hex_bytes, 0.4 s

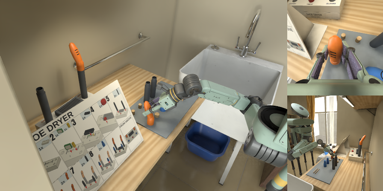R 59 634 713, -70 71 10, 27 13 95, 34. Base. Camera 1514, 4 61 79, 100 -6 0

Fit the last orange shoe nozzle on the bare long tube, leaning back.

86A7EE79C800800800FD1800800800
